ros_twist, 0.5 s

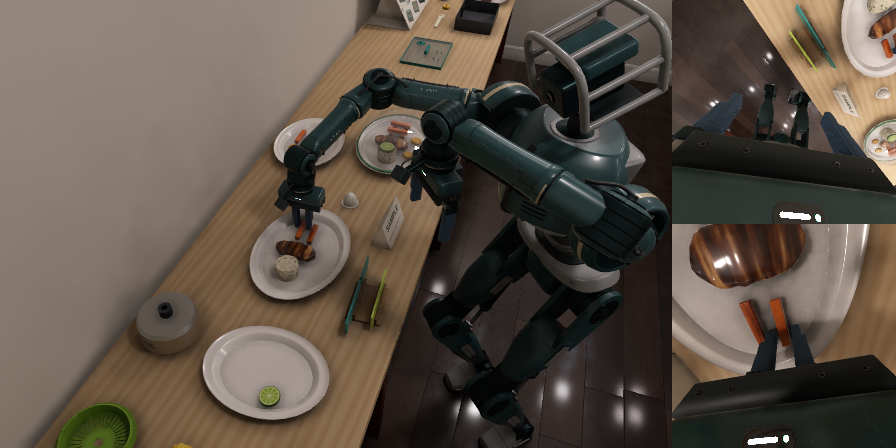R 563 -267 23, 0 0 -100, 79 -61 0, 21. L 407 87 316, 0 0 -100, 0 -100 0, 110. Base. Camera 839 765 1039, -24 -68 -69, -94 33 0

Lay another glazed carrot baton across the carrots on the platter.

right_twist: {linear: {x: -0.039, y: -0.141, z: 0.097}, angular: {x: 0.00, y: 0.01, z: -0.02}}
right_gripper: {position: 0.021}
left_twist: {linear: {x: 0.000, y: 0.000, z: 0.000}, angular: {x: 0.00, y: 0.00, z: 0.00}}
left_gripper: {position: 0.110}
cmd_vel: {linear: {x: 0.000, y: 0.000}, angular: {z: 0.000}}
